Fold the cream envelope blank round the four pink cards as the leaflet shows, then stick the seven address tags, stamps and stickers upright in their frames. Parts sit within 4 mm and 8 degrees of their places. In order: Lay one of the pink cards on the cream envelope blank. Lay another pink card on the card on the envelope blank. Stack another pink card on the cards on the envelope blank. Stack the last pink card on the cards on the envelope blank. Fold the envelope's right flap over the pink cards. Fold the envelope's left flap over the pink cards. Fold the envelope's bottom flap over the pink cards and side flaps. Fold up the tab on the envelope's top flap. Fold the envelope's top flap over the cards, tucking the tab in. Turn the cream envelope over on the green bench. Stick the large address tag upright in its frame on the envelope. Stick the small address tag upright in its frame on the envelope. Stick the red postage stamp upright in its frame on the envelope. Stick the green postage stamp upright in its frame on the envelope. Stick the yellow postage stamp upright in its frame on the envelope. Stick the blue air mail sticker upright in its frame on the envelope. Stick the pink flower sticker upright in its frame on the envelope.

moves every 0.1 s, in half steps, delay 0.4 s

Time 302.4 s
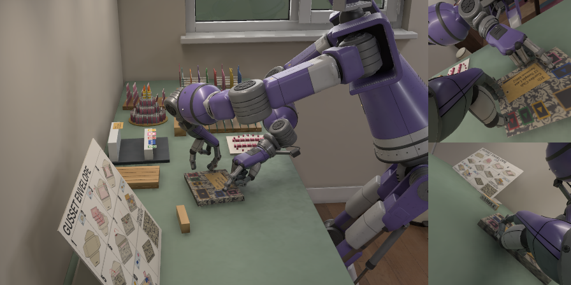C522 R516686608468592479421462452000t533578594i529611621m505540564r490538559e554631703 L489675628481598496409481462040t515480624i524425626m506426625r490460566e520606572

L502508501
Ri497479505 L500508500
L497506500
Ri497478506 L496506499
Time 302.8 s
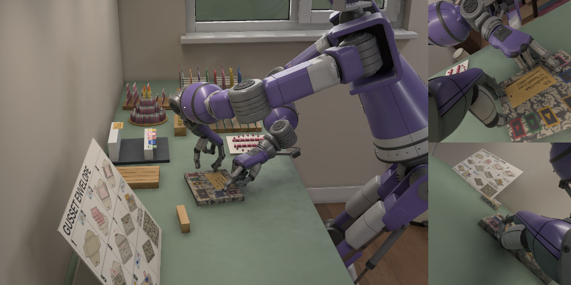C522 R516686608467592479421461452000t533578594i528611621m505540564r490538559e555632703 L492675630482598494409481464040t515480624i524425626m506426625r490460566e520606573

hold
R498528506
Ri498477506 L498504499
Ri498476506 L498504496i500501500
